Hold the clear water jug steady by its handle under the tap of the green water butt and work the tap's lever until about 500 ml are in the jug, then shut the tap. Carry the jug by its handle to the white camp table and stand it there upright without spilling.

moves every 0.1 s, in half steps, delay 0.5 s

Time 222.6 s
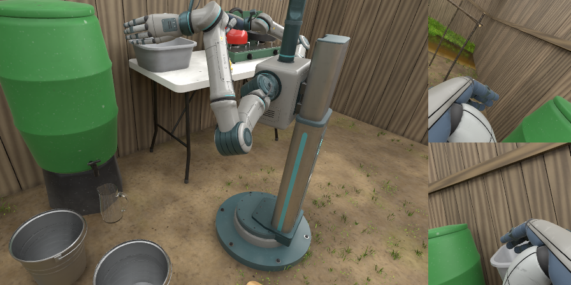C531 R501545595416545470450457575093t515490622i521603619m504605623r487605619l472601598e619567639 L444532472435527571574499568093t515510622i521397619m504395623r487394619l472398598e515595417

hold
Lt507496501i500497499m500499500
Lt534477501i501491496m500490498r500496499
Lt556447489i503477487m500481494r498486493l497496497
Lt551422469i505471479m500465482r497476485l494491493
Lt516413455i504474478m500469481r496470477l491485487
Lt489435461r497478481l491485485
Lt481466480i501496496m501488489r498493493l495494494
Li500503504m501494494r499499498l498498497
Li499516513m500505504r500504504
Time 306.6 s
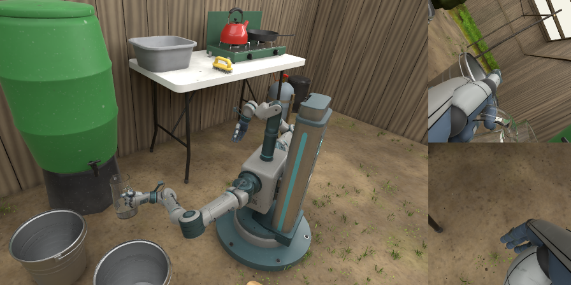C531 R540709619464572441501564577093t515490622i521603619m504605623r487605619l472601598e634702634 L397723499411479539541495591000t554400578i521464578m505473558r489472560l472461571e486704436

R502450500e498452500 L500442502r500499496e502454498
R500454500e500454500 L500446502l500500498e502454498
R500458500e500456500 L500450500r500499496l500500498e500454500
R502454500e500454500 L500448500e500452500
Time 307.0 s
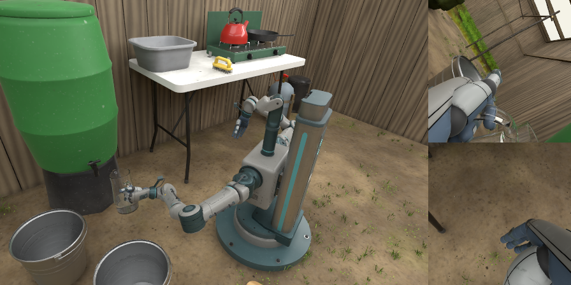C531 R540701619464572441501564577093t515490622i521603619m504605623r487605619l472601598e634694634 L397715499411479540541495591000t554400578i521464577m505473557r489473558l472462570e486696436

R502454500e500454500 L500448500i501500493r500499496e500452500
R502452500e500454500 L500446502l500500498e502454500
R500452502e500454500 L500446502r500499496e502454498
R502454502e500454500 L502446502e502452498
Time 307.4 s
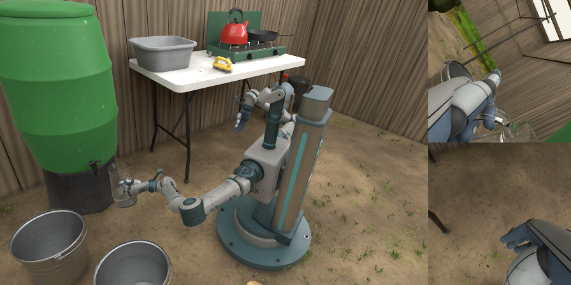C531 R540691619464572441501564577093t515490622i521603619m504605623r487605619l472601598e634683634 L397704499411479540541495591000t554400578i521464577m505473557r489474556l472463569e487686435

R502456500e500456500 L502448500r499499496l500500498e502452500
R502454500e500454500 L500446500e502452498
R500456500e500454500 L500448500r499499496e500452500
R500456500e500454500 L500450500r500499496l500500498e500454500
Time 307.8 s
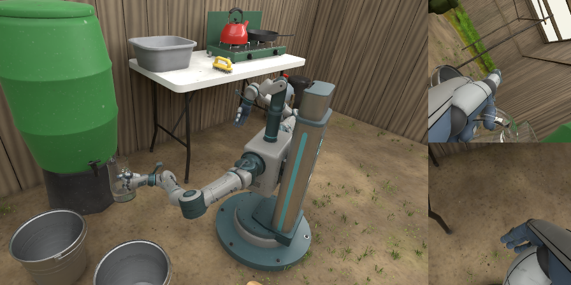C531 R540681618464572441501564577093t515490622i521603619m504605623r487605619l472601598e634674634 L397694499411479539541495591000t554400578i521464577m505473557r489474554l472463568e487676435

R502452500e500454500 L500448502e500454500
R502452500e500454500 L500444502e500452500
R502452502e500454500 L500444502l500500498e502452498
R502456500e502456500 L502450500e500454500
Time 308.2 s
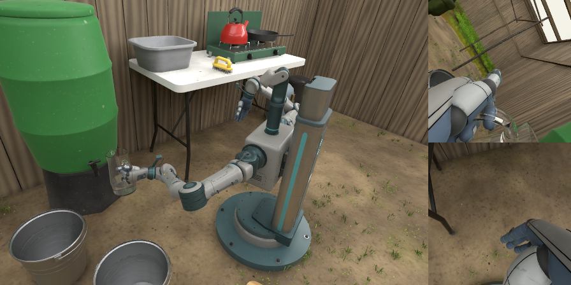C531 R540670619464572441501564577093t515490622i521603619m504605623r487605619l472601598e634664634 L397684499411479540541495591000t554400578i521464577m505473557r489475551l473463568e487666435

R502456500e502456500 L502450500e500454500
R502454500e500456500 L500448500l500500498e500454500
R502454502e500456500 L500446502i501500493e500454500
R502454502e500454500 L500448500e500454500
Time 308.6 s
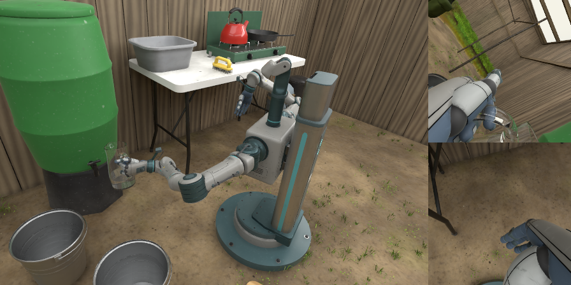C531 R540660619464572441501564577093t515490622i521603619m504605623r487605619l472601598e634653634 L397674499411479540541495591000t554400578i521464577m505473557r489476549l473464567e487656435

R502454500e500454500 L502448500l500500498e502452500
R502456500e500454500 L502448500e500452500
R502454500e500454500 L500446502e500454500
R502452500e500454500 L500444502l500500498e500454500
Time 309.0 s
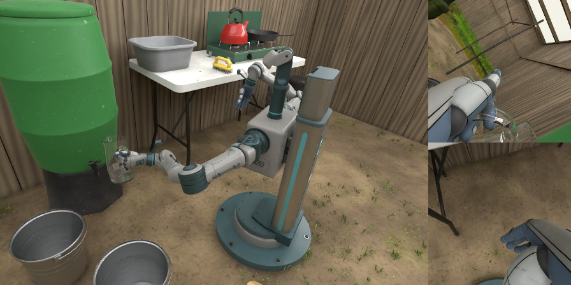C531 R540651619464572441501564577093t515490622i521603619m504605623r487605619l472601598e634644634 L397664499411479539541495591000t554400578i521464577m505473557r489476549l473464567e487646435

R502452500e500454500 L502446502e502454498
R502456500e500456500 L502448500e502454498
R502458500e502456500 L500450500l500500498e500454500
R502454502e500454500 L500448500e500452500
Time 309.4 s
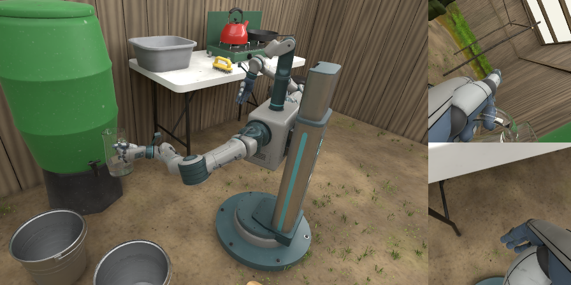C531 R540641619464572441501564577093t515490622i521603619m504605623r487605619l472601598e634634634 L397655499411479539541495591000t554400578i521465577m505473557r489476549l473464567e487636435

R502452502e500454500 L502446502e500452500
R502456500e500456500 L502448502l500500498e500454500
R502458500e502456500 L502450502e500454500
R504462499e504458497 L500456500e500456500
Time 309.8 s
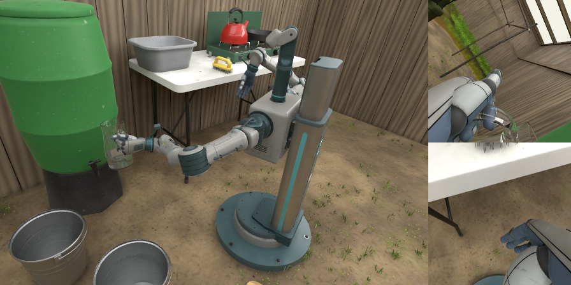C531 R540631619464572441501564577093t515490622i521603619m504605623r487605619l472601598e634624634 L397644499411479540541495591000t554400578i521465577m505473557r489476549l473465566e487627435

R504468499e506462497 L500460500l500500498e498458502
R502474500e502470498 L502466500e498466500
R502480502e500480500 L502474502e498478500
R502486502e498488500 L500480502l500500498e500488500
